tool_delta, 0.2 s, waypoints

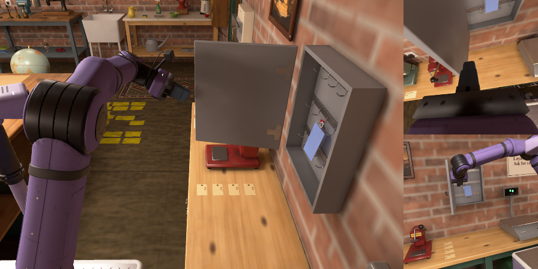R -53 382 806, 89 46 -4, -4 -2 -100, 0. Camera 889, 0 55 84, 100 0 0

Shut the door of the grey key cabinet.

R494454486500499500501
